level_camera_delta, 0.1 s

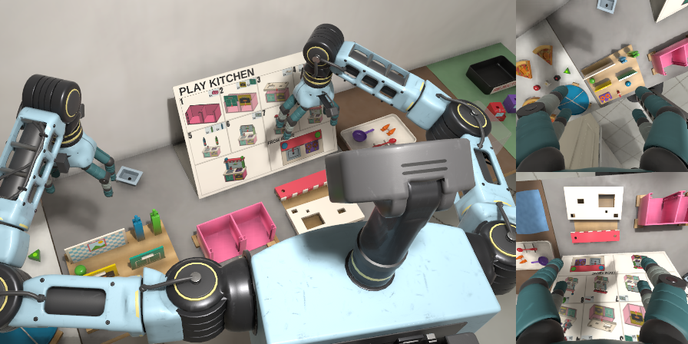R 177 865 799, 0 100 1, -92 1 -40, 105, tips 19 -61 131, 19 61 131, -19 61 131, -19 -61 131. L -277 811 568, 0 100 0, 100 0 -2, 91, tips 19 53 131, 19 -54 131, -19 -54 131, -19 54 131. Base. Camera 1109, 6 80 60, 100 -7 0

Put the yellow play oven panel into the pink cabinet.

R523545472499452500491t500501500i500498500m500498500r500502500 L502560474500541500480t500489500i500511500m500511500r500489500 B500500500
